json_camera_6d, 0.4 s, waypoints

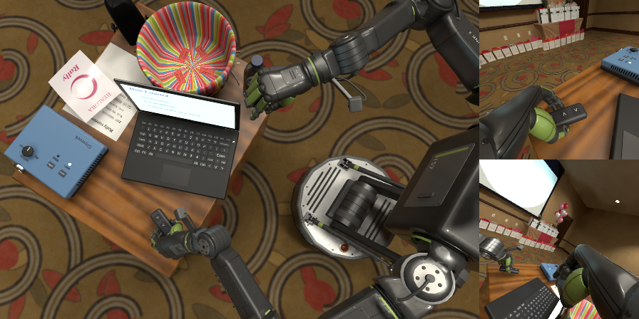R 32 -97 666, -53 44 72, -77 9 -63, 0, tips 21 45 80, 17 48 124, 6 43 74, -10 40 67, -22 38 60. L -215 199 887, -33 -26 91, 78 -62 11, 32, tips 16 -24 124, 23 -71 125, 6 -70 125, -10 -43 56, -22 -41 51. Camera 970, 0 -16 -99
{"right": {"position": [0.032, -0.097, 0.666], "rotation": [0.344, 0.891, -0.295, -0.772, 0.090, -0.629], "gripper": 0.000, "thumb": [0.021, 0.045, 0.080], "index": [0.017, 0.048, 0.124], "middle": [0.006, 0.043, 0.074], "ring": [-0.010, 0.040, 0.067], "little": [-0.022, 0.038, 0.060]}, "left": {"position": [-0.215, 0.199, 0.887], "rotation": [-0.531, -0.744, -0.406, 0.780, -0.616, 0.109], "gripper": 0.032, "thumb": [0.016, -0.024, 0.124], "index": [0.023, -0.071, 0.125], "middle": [0.006, -0.070, 0.125], "ring": [-0.010, -0.043, 0.056], "little": [-0.022, -0.041, 0.051]}}

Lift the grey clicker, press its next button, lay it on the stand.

{"right": {"position": [0.033, -0.097, 0.666], "rotation": [0.345, 0.891, -0.295, -0.772, 0.091, -0.629], "gripper": 0.000, "thumb": [0.021, 0.045, 0.080], "index": [0.017, 0.048, 0.125], "middle": [0.006, 0.043, 0.075], "ring": [-0.010, 0.040, 0.066], "little": [-0.022, 0.038, 0.060]}, "left": {"position": [-0.217, 0.209, 0.927], "rotation": [-0.534, -0.742, -0.405, 0.778, -0.619, 0.110], "gripper": 0.017, "thumb": [0.019, -0.054, 0.113], "index": [0.021, -0.054, 0.120], "middle": [0.006, -0.057, 0.120], "ring": [-0.010, -0.044, 0.056], "little": [-0.021, -0.041, 0.051]}}
